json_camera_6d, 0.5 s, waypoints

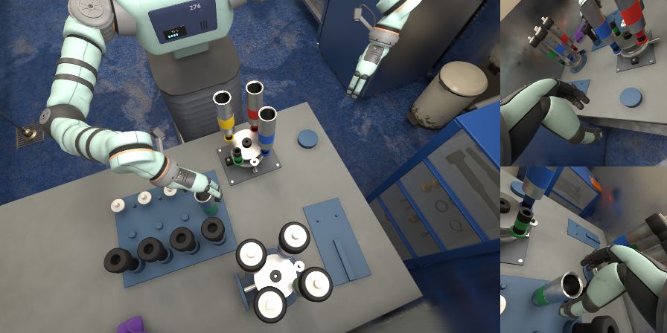R -116 61 656, 2 42 91, 96 23 -13, 68, tips 12 -1 104, 20 79 105, 5 80 105. L 277 -211 727, 2 42 91, 42 -82 38, 43, tips 13 -11 104, 20 -67 105, 5 -67 105. Base. Camera 1578, -2 -42 -91
{"right": {"position": [-0.116, 0.061, 0.656], "rotation": [0.263, -0.877, 0.402, 0.965, 0.230, -0.127], "gripper": 0.068, "thumb": [0.012, -0.001, 0.104], "index": [0.020, 0.079, 0.105], "middle": [0.005, 0.080, 0.105]}, "left": {"position": [0.277, -0.211, 0.727], "rotation": [-0.907, -0.374, 0.194, 0.421, -0.825, 0.377], "gripper": 0.043, "thumb": [0.013, -0.011, 0.104], "index": [0.020, -0.067, 0.105], "middle": [0.005, -0.067, 0.105]}, "base": [0.000, 0.000, 0.000]}

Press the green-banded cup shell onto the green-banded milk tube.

{"right": {"position": [-0.115, 0.084, 0.707], "rotation": [0.254, -0.879, 0.403, 0.967, 0.223, -0.123], "gripper": 0.049, "thumb": [0.013, 0.009, 0.104], "index": [0.020, 0.070, 0.105], "middle": [0.006, 0.070, 0.105]}, "left": {"position": [0.277, -0.211, 0.727], "rotation": [-0.907, -0.374, 0.194, 0.421, -0.825, 0.377], "gripper": 0.044, "thumb": [0.013, -0.011, 0.104], "index": [0.020, -0.067, 0.105], "middle": [0.005, -0.067, 0.105]}, "base": [0.000, 0.000, 0.000]}
